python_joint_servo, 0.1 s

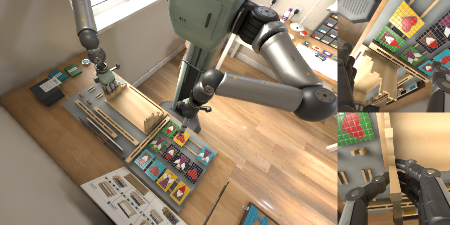R joints 95 49 -120 110 -60 -4 59, 465 -255 966, 0 7 -100, 2 100 7, 3, tips 0 -12 144, 23 9 147, 0 9 146, -23 9 147. L joints 90 54 -102 134 -71 -12 21, 394 178 1042, 9 -16 -98, 83 55 -1, 126, tips 0 76 145, 23 -74 147, 0 -74 147, -23 -74 147. Torso joints 885. Base. Camera 776 296 1742, -45 -23 -86, -60 79 11
right.servo_j([1.651, 0.861, -2.099, 1.912, -1.055, -0.067, 1.032])
right.gripper.move(0.003)
right.move_thumb(0.000, -0.012, 0.144)
right.move_index(0.023, 0.009, 0.147)
right.move_middle(0.000, 0.009, 0.146)
right.move_ring(-0.023, 0.009, 0.147)
left.servo_j([1.577, 0.939, -1.782, 2.334, -1.241, -0.204, 0.370])
left.gripper.move(0.126)
left.move_thumb(0.000, 0.076, 0.145)
left.move_index(0.023, -0.074, 0.147)
left.move_middle(0.000, -0.074, 0.147)
left.move_ring(-0.023, -0.074, 0.147)
torso.move(0.885)
base.move(0.000, 0.000, 0.000)

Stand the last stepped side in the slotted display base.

right.servo_j([1.645, 0.872, -2.100, 1.910, -1.043, -0.070, 1.019])
right.gripper.move(0.004)
right.move_thumb(0.000, -0.013, 0.144)
right.move_index(0.023, 0.010, 0.147)
right.move_middle(0.000, 0.010, 0.146)
right.move_ring(-0.023, 0.010, 0.147)
left.servo_j([1.577, 0.938, -1.782, 2.333, -1.241, -0.204, 0.369])
left.move_thumb(0.000, 0.075, 0.145)
